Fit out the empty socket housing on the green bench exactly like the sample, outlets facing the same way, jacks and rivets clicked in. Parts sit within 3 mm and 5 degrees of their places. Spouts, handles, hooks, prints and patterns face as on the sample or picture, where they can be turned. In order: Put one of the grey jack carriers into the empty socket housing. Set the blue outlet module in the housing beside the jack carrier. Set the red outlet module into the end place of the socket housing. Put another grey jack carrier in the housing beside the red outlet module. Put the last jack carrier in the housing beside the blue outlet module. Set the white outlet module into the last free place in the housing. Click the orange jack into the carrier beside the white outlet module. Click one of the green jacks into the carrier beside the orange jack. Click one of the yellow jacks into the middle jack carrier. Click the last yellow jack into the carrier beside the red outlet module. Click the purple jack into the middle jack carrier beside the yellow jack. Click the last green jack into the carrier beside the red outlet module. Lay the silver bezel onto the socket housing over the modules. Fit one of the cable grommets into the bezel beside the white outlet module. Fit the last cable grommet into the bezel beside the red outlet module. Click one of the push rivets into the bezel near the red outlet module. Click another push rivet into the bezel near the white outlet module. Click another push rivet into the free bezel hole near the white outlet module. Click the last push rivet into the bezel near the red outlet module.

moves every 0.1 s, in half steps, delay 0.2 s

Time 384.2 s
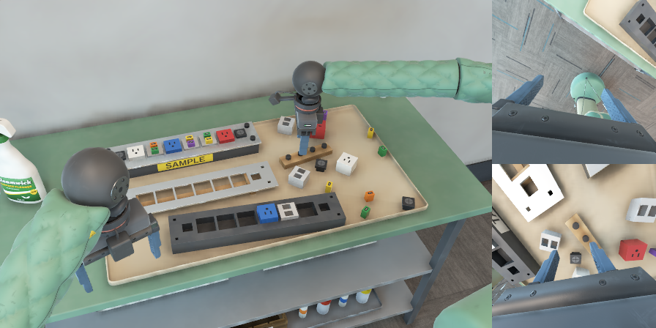C545 R545728504500600500502500600059e667662475 L453675364500600500583500555110e410666256

R551500603502512501500e500516504
R549504597502508501500e495514504
R539514581502506501500
R529524562500506500500
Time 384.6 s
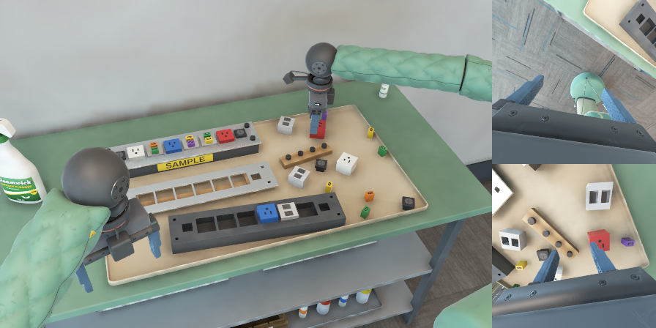C545 R555728526500600500511500599059e671664475 L453675365500600500583500555110e410666256

R517528536
R507526513
R504516502503500499500
R503506499
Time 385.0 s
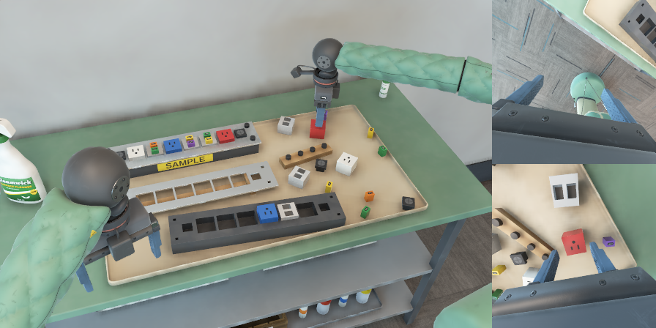C545 R560734537500600499514501599059e671668476 L453675365500600500583500555110e410666256

R501500498
hold
R501498498
hold
hold
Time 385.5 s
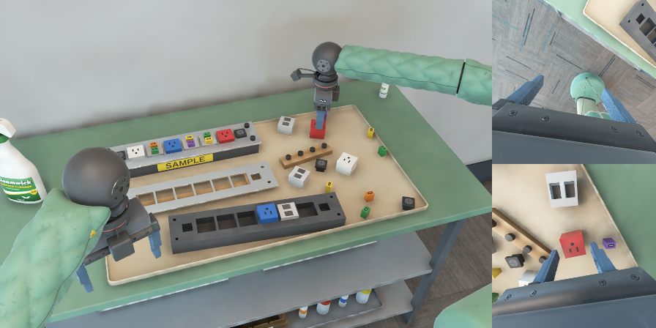C545 R560736537500600500514500599059e671669476 L453675365500600500583500555110e410666256

hold
hold
R499496497
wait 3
R501510498
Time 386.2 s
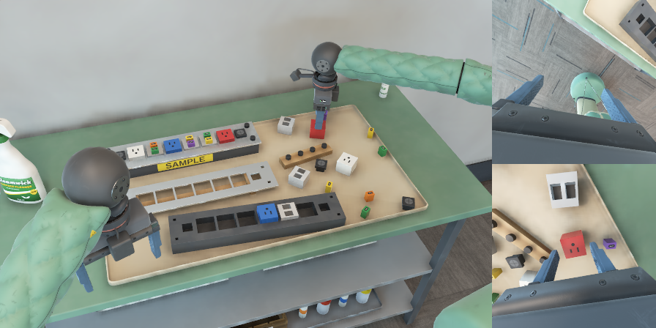C545 R560736537500600500514500599059e671669476 L453675365500600500583500555110e410666256

R499522497
R499526497
R501520498e484508505
R501512498
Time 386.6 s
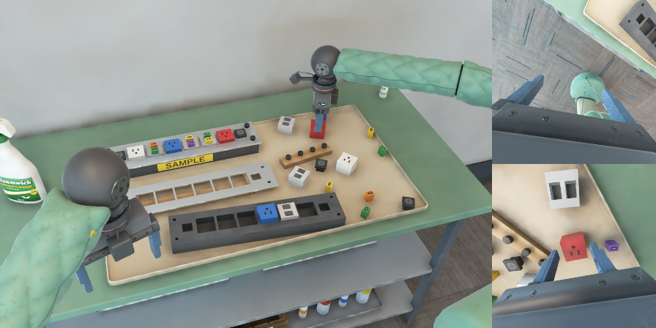C545 R559739537500600500514500599059e671670476 L453675364500600500583500555110e410666256

R501504498
hold
hold
R503498499500500500472
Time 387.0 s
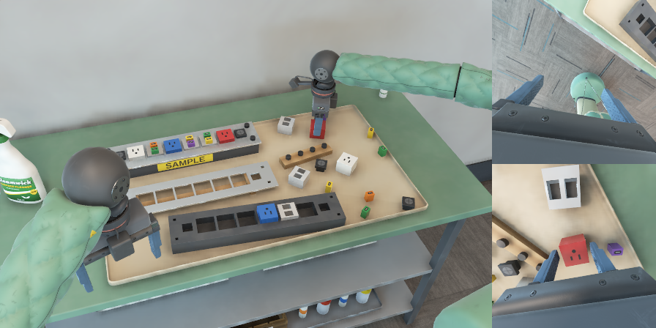C545 R559742537500600500514500599059e670670477 L453675364500600500583500555110e410666256

hold
hold
R501496498
hold
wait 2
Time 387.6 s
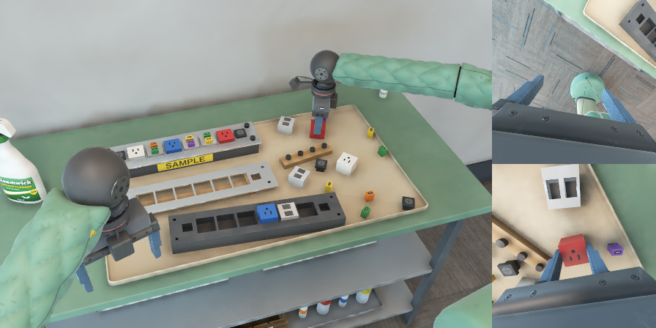C545 R559742537500600500514500599044e670671477 L453675365500600500583500555110e410666256

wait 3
R503488499
R501470498
R498446495
R491420486500504500500e483474498
R476418467500508500500e477466497
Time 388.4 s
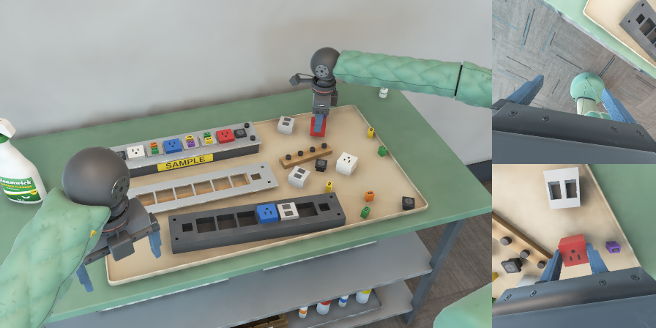C545 R559738537500600500514500599044e671670476 L453675365500600500583500555110e410666256

R457428444500512500500e470466498
R442458425500518500500e461478502
R433480416500522500500e453484505
R431496415500526500500e450488506
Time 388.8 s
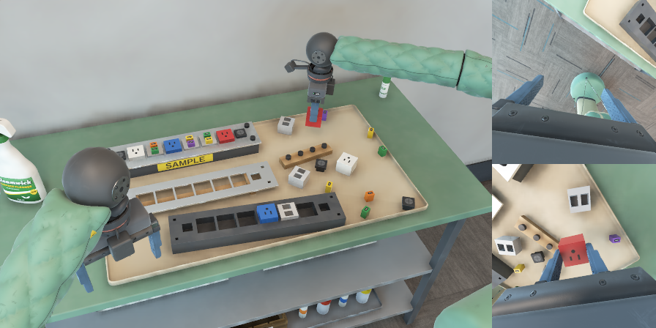C545 R553723528500600500521500598044e669663475 L453675364500600500583500555110e410666256

R430498412499532502500e445486506
R432496413499536502500e444486505
R433496411499538502500e437486504
R431496411500538500500e434484502
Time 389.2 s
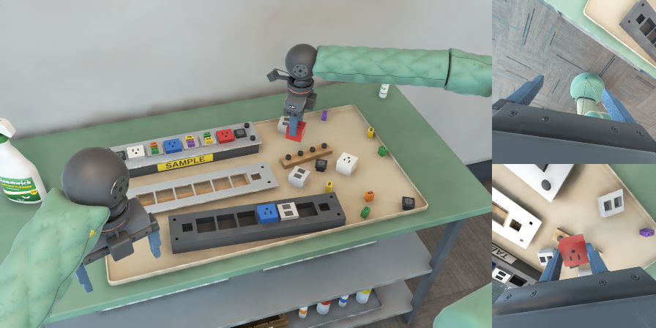C545 R538723510500600500541500591044e661658475 L453675365500600500583500555110e410666256

R432498413500538500500e430484500
R430498412499540502500e427484498
R432498413499540502500e423484496
R432494413499540502500e422482494
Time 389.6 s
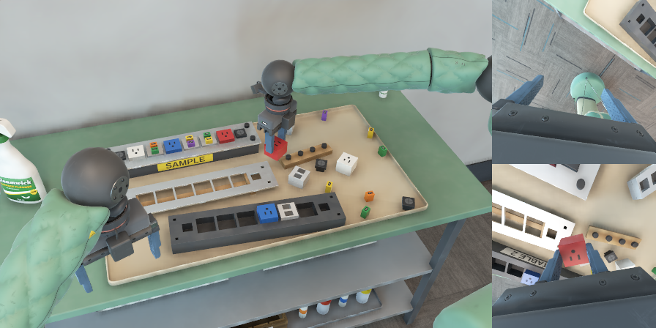C545 R523723492500600501565499576044e649653475 L453675364500600500583500555110e410666256

R432494413499540502500e419482492
R433498411500540500500e415484490
R431498411500538500500e413484486
R430498412499536502500e412486484
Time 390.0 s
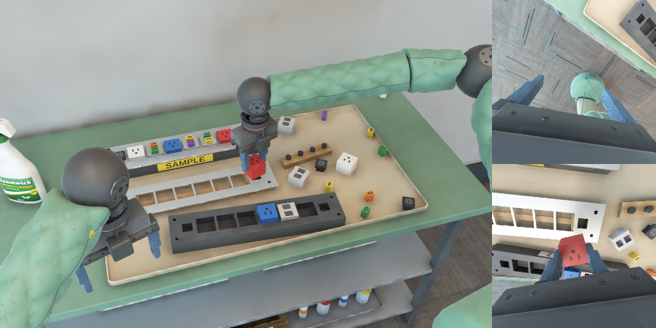C545 R508722474500600500584500554044e635648473 L453675364500600500583500555110e410666256

R430496412499532502500e409488480
R432498413499528502500e408490477
R436500415499522502500e411494476
R442508425500516500500e416502479
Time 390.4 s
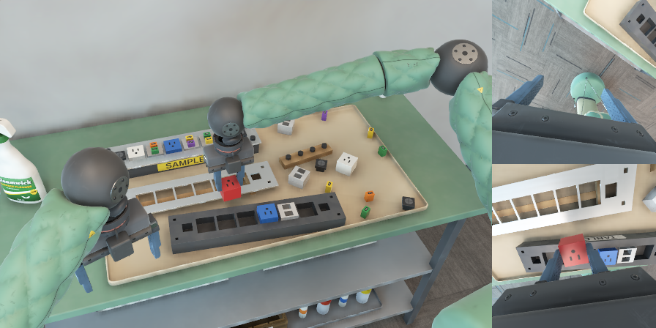C545 R493723455500600500595500532044e618643469 L453675364500600500583500555110e410666256

R456520441500512500500e430512484
R472530463499508502500e450518492
R489528483
R500518496
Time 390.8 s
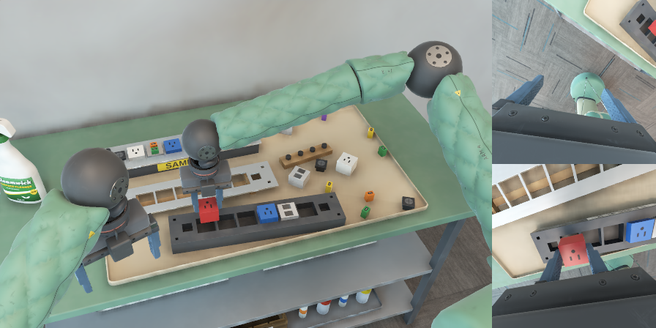C545 R481726441500600500598500520044e603641465 L453675364500600500583500555110e410666257

R504510500
R503502499
R503498499
hold
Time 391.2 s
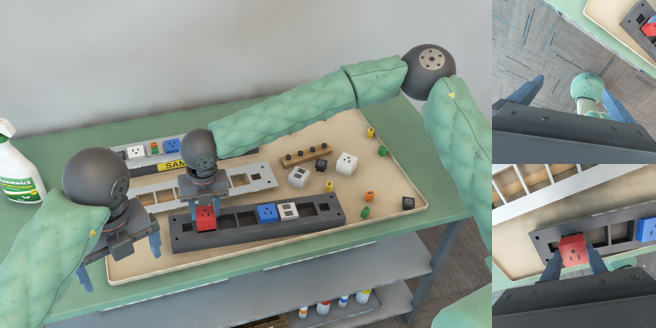C545 R480730440500600500598500520044e601643465 L453675365500600500583500555110e410666257

hold
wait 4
R504496502
hold
hold
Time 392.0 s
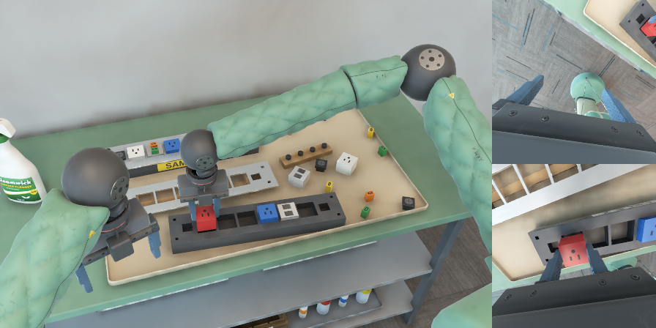C545 R480731440500600500598500520044e601643465 L453675364500600500583500555110e410666256

hold
R503498499
R503500499
R503502499
R503506499
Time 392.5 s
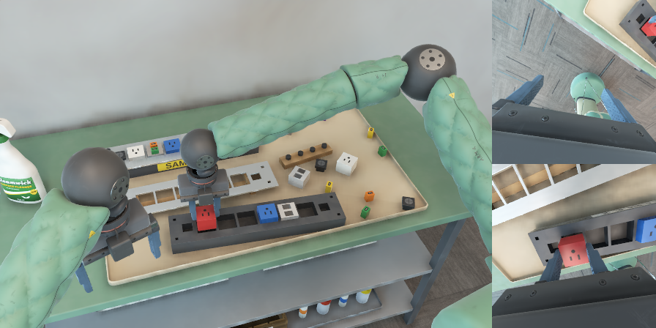C545 R480731440500600500598500520044e601643465 L453675364500600500583500555110e410666256

R503508499
R502508501
R502508501
R503508499
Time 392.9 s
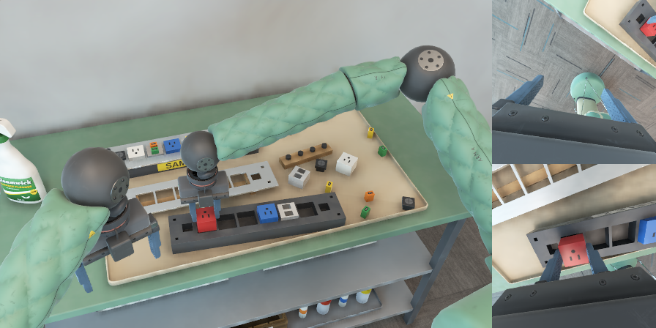C545 R480732440500600500598500520044e601644465 L453675364500600500583500555110e410666256

R503508499
R503508499
R503508499
R503510499
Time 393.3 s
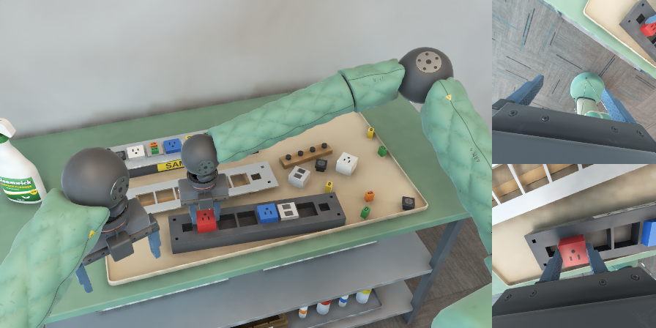C545 R480735440500600500598500520044e600645466 L453675364500600500583500555110e410666256

R503510499
R503508499
R503504499
hold
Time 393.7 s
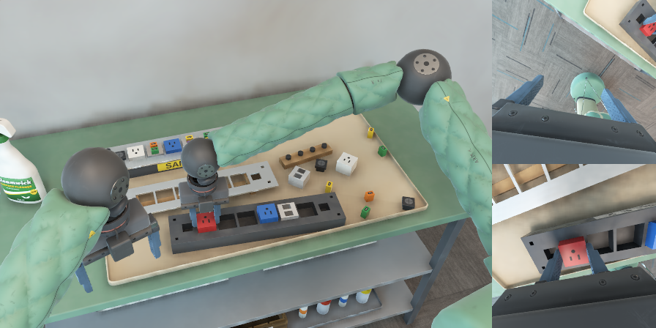C545 R480737440500600500598500520044e600647466 L453675364500600500583500555110e410666256

hold
R503496499
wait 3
R503498499500500500510
R503498499500500500508
hold
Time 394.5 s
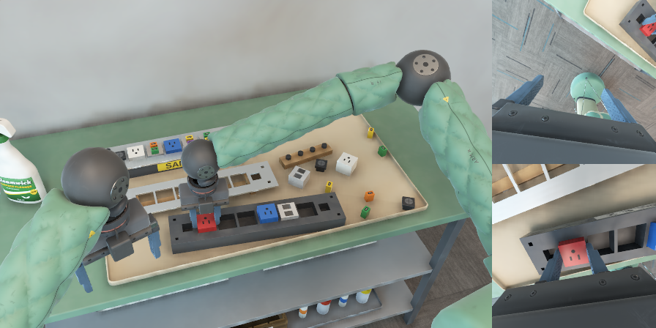C545 R480738440500600500598500520044e600647466 L453675364500600500583500555110e410666256

hold
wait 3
R503494499
R502490501
R504476502
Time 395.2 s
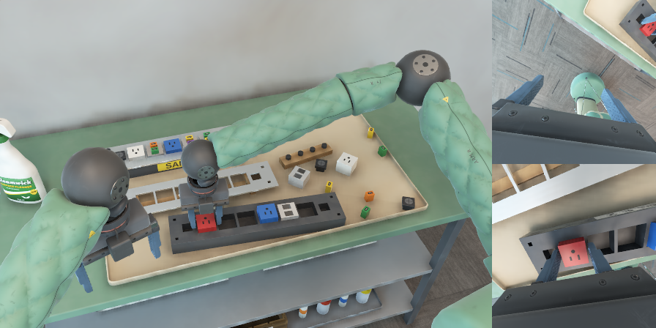C545 R480738440500600500598500520052e599647466 L453675364500600500583500555110e410666256

R512462506500498500500
R537456524500492500500
R565462545500484500500e559496517
R585474562500476500500e580504523
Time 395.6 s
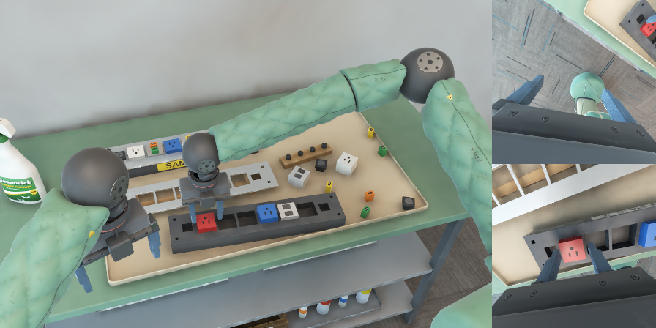C545 R482733441500600500598500521052e601646466 L453675364500600500583500555110e410666257

R591488567500468500507e586518526
R595498569500462500500e590528526
R593498568500460500500e590528522
R596498567501460498500e589530519
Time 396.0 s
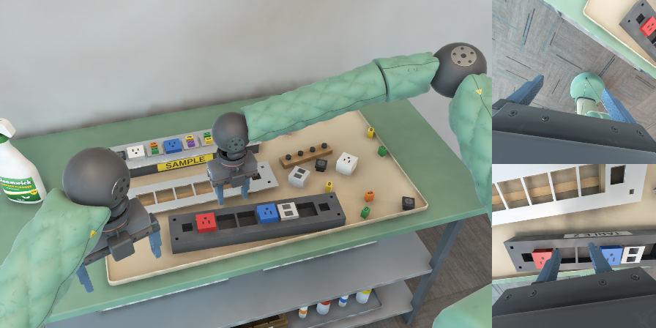C545 R499729454500600500592500540053e619645471 L453675364500600500583500555110e410666257

R594498567501462498500e585530515
R594496567500460500500e587530511
R595498569500460500500e587528507
R591500567500462500500e579532505
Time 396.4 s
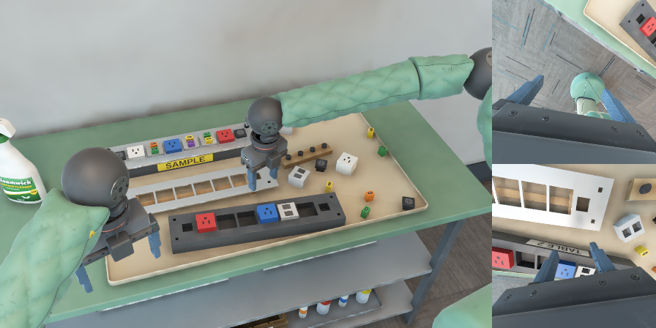C545 R518729468500600500576500565059e640650474 L453675364500600500583500555110e410666256

R589506564501464498500e578532502
R573520551501472498500e555532502
R553530536500480500500e535530502
R530532520500488500500
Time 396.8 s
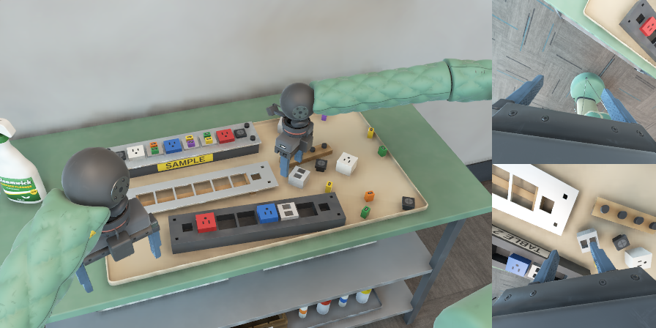C545 R537730482500600500556500583059e660656475 L453675364500600500583500555110e410666256

R512524508
R502514501
R501506498
hold
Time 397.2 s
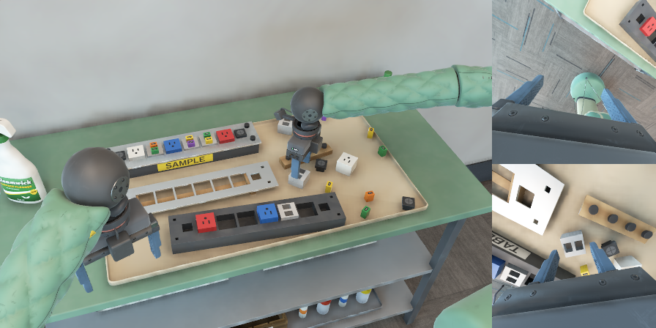C545 R542737486500600500550500587059e667660475 L453675364500600500583500555110e410667256

hold
R503498499
R501508498
R501516498
R503520499
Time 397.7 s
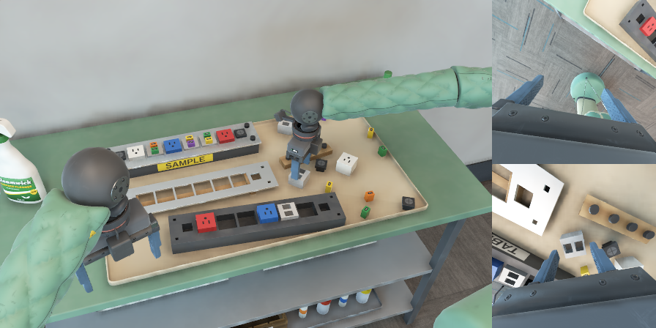C545 R542737486500600500550500587059e667661475 L453675364500600500583500555110e410667256

R503516499
R503510499
R503504499
hold
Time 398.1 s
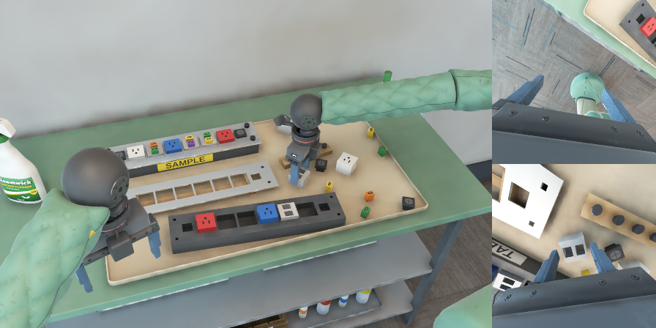C545 R542741486500600500550500586059e666663476 L453675364500600500583500555110e410667256

hold
R503498499500500500472
hold
hold
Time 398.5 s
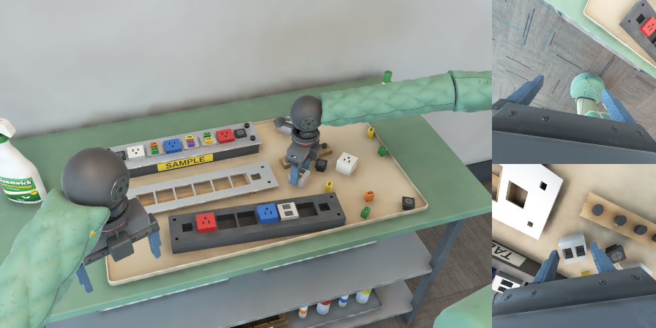C545 R542742486500600500550500586059e666663476 L453675364500600500583500555110e410667256

hold
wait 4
R502488501
R503472499
R498446495500496500500e490480497
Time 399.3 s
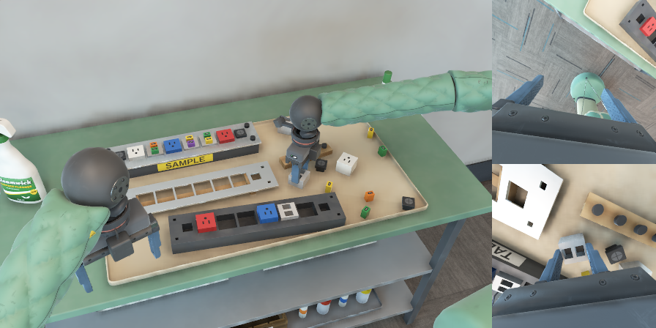C545 R542742486500600500550500586044e666663476 L453675364500600500583500555110e410667256

R490422488500492500500e485466494
R473414475500488500500e466464496
R451432455500482500500e445472501
R431456437500472500500e423482505
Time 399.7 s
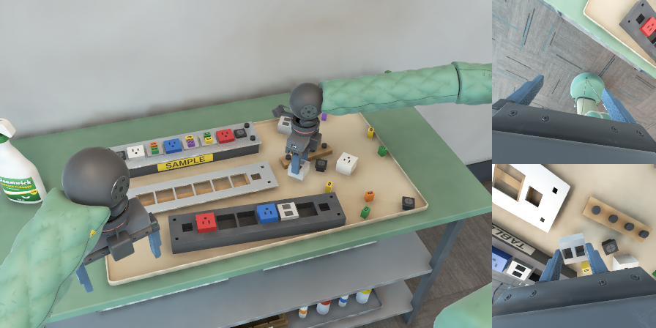C545 R540730484500600500547500588044e666658475 L453675364500600500583500555110e410666256

R420480427500466500500e411488506
R418496424500462500500e407494506
R418498424499462502500e403498504
R422496424499462502500e402500501
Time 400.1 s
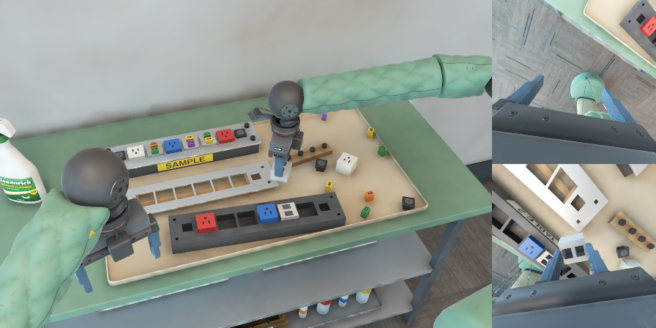C545 R525723471501600500528500596044e653653475 L453675364500600500583500555110e410666256

R420496423500460500500e399506500
R421498426500464500500e399506495
R424504429499468502500e403508493
R433510438499474502500e412508491
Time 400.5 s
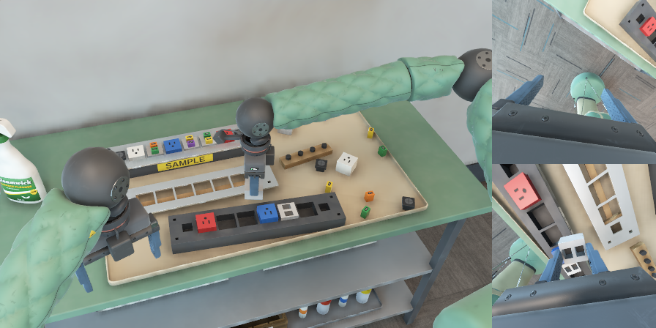C545 R508723455501600500499500600044e634651475 L453675364500600500583500555110e410666256

R447522450499480502500
R467530467500488500500
R487528486502494501500
R499520497
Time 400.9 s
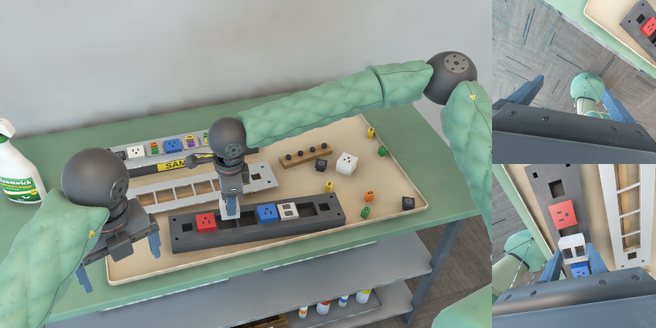C545 R494727443500600500482500598044e617652473 L453675364500600500583500555110e410666256

R503510499499500502500
hold
R503498499
hold
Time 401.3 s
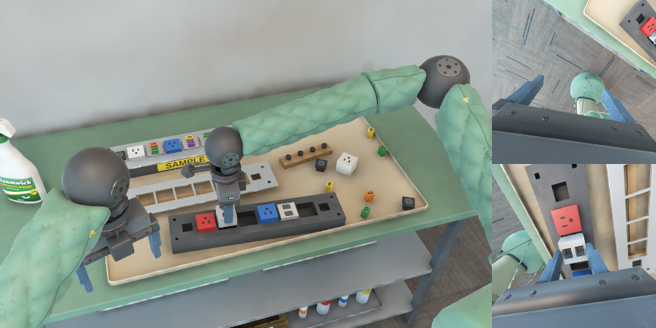C545 R493731442500600500480500598044e614655473 L453675364500600500583500555110e410666256

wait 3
R504498500
R504502500
R504506500
R503508499
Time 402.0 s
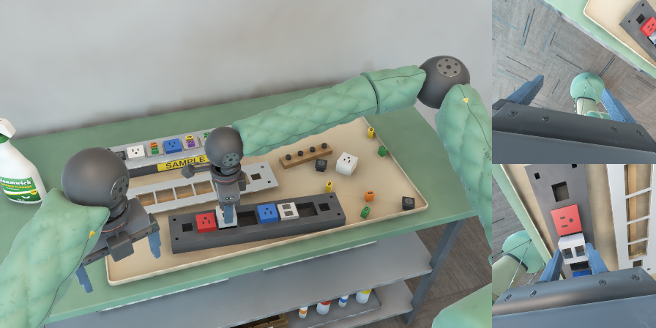C545 R493731442500600500480500598044e614655473 L453675364500600500583500555110e410666256

R503508499
R503508499
R502508501
R503508499
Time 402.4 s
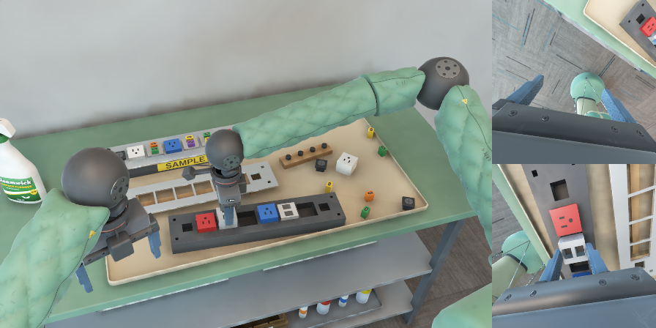C545 R493733442500600500480500598044e614656474 L453675364500600500583500555110e410666256

R503508499
R503508499
R503508499
R503510499e485508499
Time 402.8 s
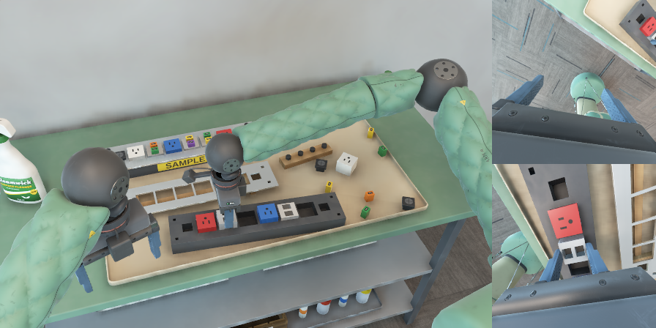C545 R493736442500600500480500598044e614657474 L453675364500600500583500555110e410666256

R503508499
R503502499
hold
hold
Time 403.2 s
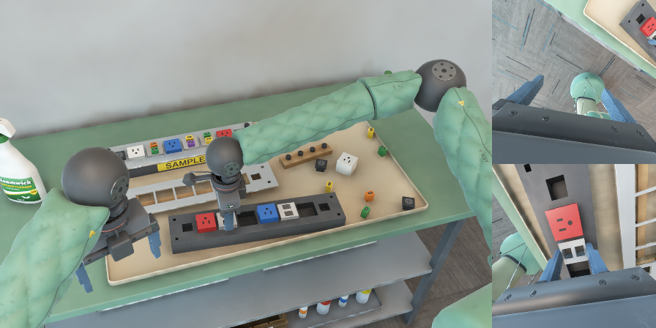C545 R493738442500600500480500598044e613658474 L453675364500600500583500555110e410666256

R503498499500500500510
R503498499500500500508
hold
hold
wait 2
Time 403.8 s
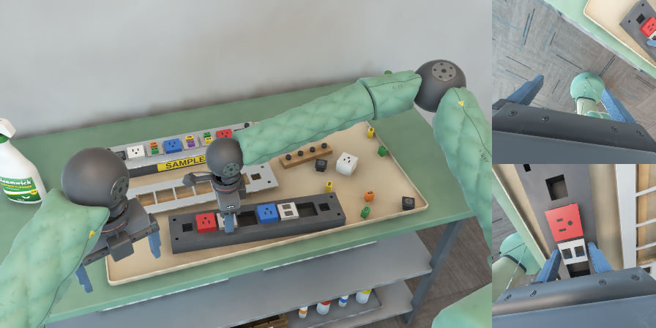C545 R493738442500600500480500598052e613658474 L453675364500600500583500555110e410666256

hold
R503494499
R504484502
R504470502
R510460519500502500500
R523456548
R535464576500504500500e541500508
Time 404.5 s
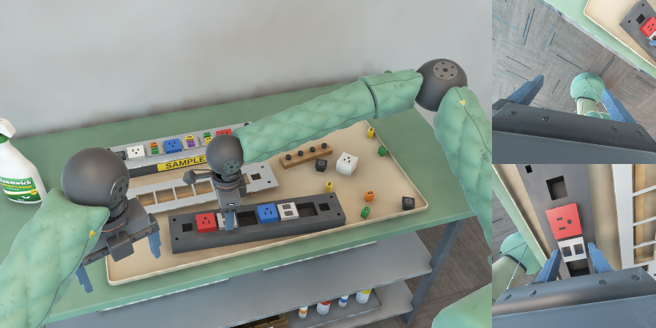C545 R493736443500600500480500598052e614657474 L453675364500600500583500555110e410666256

R544480593500508500500e547504509
R546494598500510500507e546514510
R545498600500512500500e542518510
R545498600500514500500e538518509
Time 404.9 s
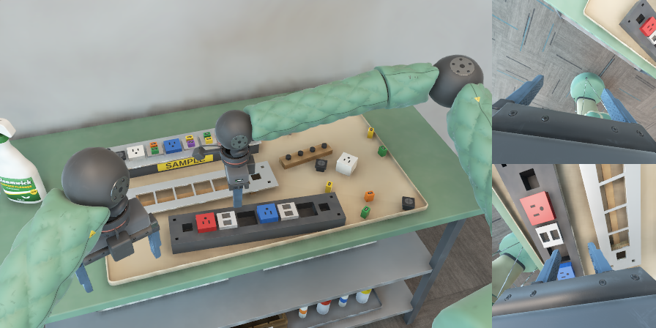C545 R500729457500600500484500599052e624655475 L453675364500600500583500555110e410666256

R546496603502518501500e537518508
R547496601502518501500e532520508
R546496603502518501500e530518507
R546498603500518500500e522516505
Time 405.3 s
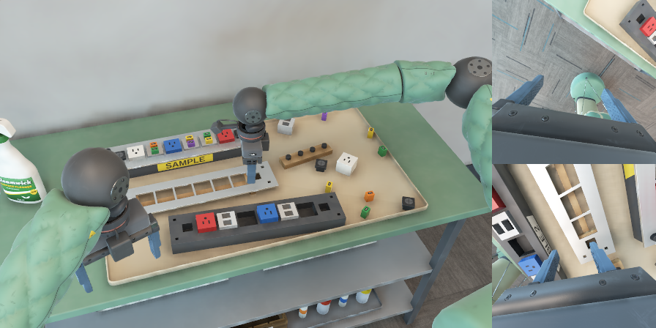C545 R509729478500600500494500600059e635658477 L453675364500600500583500555110e410666256

R545498600501518498500e516516504
R547498601501518498500e513518505
R546498598502518501500e509516505
R545496600502518501500e504516505
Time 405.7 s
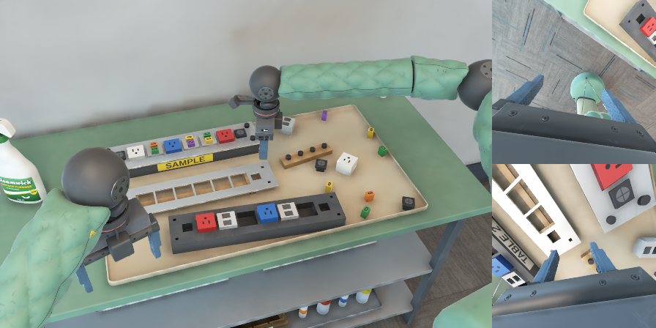C545 R518729500500600500507500600059e642660477 L453675364500600500583500555110e410666256

R545496600502516501500e500518504
R544498597500514500500e493520505
R546502598500512500500e488522505
R541512586502510501500
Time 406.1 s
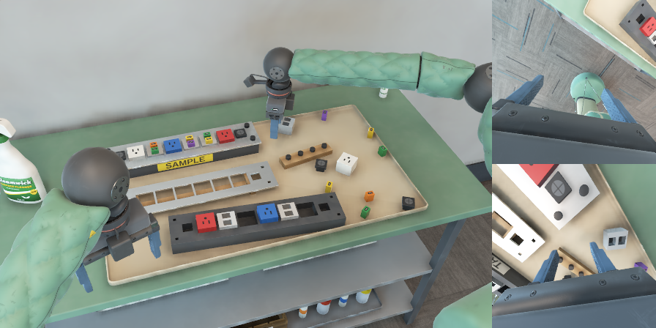C545 R527729521500600500520500598059e646662478 L453675364500600500583500555110e410666256

R532526568
R521530542501504498500
R509526518
R504520502
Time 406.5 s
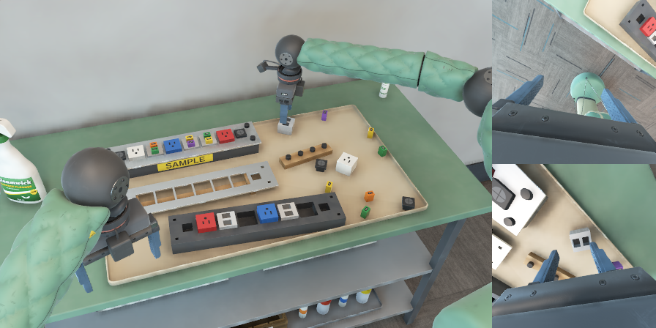C545 R535732540500600500527500596059e647667479 L453675364500600500583500555110e410666256

R503510499502500501500
R503502499
hold
hold
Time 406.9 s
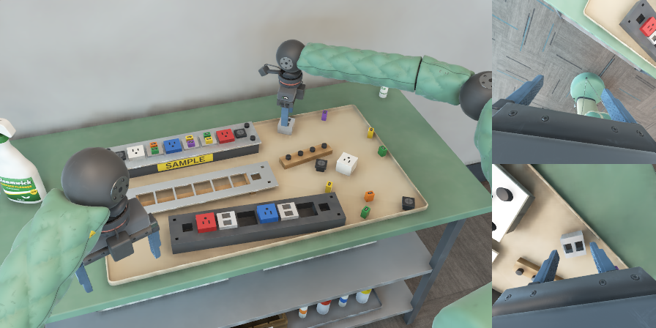C545 R536737542500600500528500596059e646669479 L453675364500600500583500555110e410666256

hold
R503508499
R503516499e483512502
R503520499e483512502
R501516498
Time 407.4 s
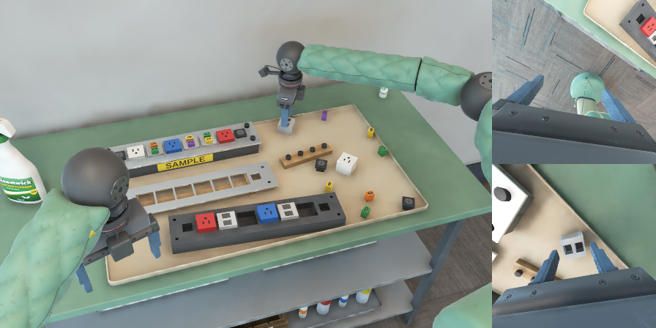C545 R536739542500600500528500596059e646670480 L453675364500600500583500555110e410666256

R503510499
R503504499
hold
R503498499500500500472
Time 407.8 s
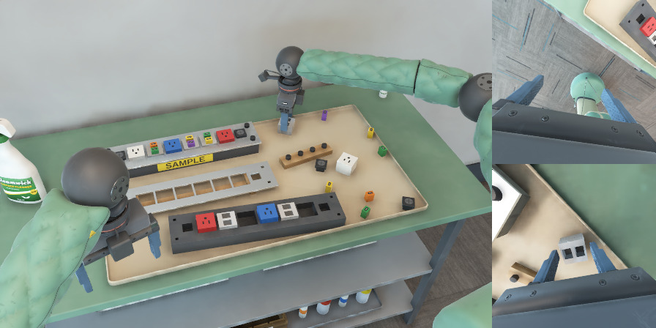C545 R536742542500600500528500596059e646670480 L453675364500600500583500555110e410666256

hold
hold
hold
hold
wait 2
